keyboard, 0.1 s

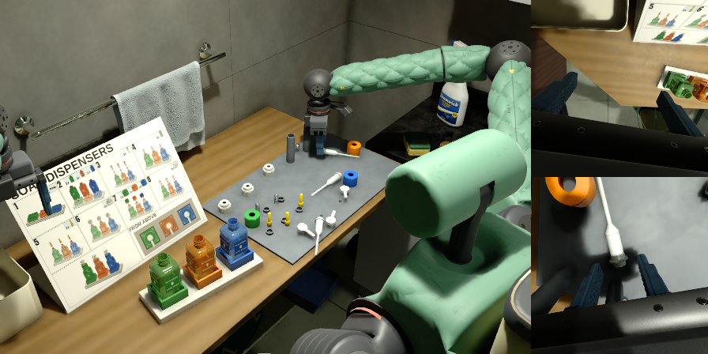R 164 917 1407, 8 100 -2, -18 0 -98, 48. L -456 639 741, 0 100 0, 80 0 61, 110. Camera 1776, 0 59 81, 100 1 0

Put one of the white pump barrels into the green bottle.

R> a1 f3 x4
